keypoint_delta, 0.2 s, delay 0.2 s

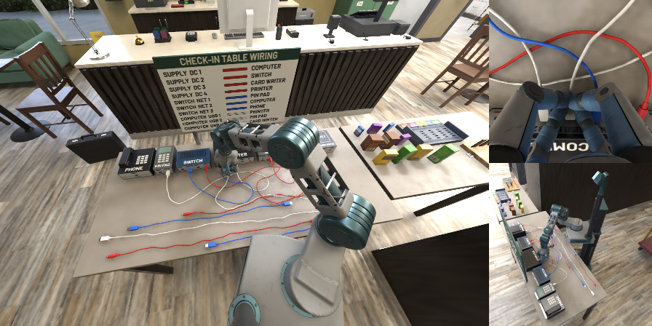R -83 679 463, -2 99 11, -82 -7 57, 10, tips 0 -10 152, 7 0 151, 0 19 159, -20 0 159. Base. Head 16 54. Camera 719, 0 81 59, 100 0 0

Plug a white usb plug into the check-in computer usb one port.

R500501505489499510506500498t500513493i481500487m500459472r542500472 B500500500
